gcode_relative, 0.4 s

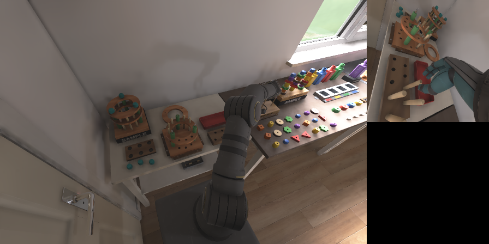R 433 -315 151, 0 0 -100, 64 77 0, 24, tips 13 21 105, 20 58 106, 6 58 105. Base. Camera 12 131 745, 61 -22 -76, -34 -94 0

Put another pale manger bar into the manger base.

G91 G1 X2.3 Y1.0 Z-20.8 A0.0 B0.0 C0.0 S17.3
M100 (thumb) 0.4 4.0 -0.5
M100 (index) -0.5 -3.5 -0.4
M100 (middle) 0.1 -1.4 -0.5
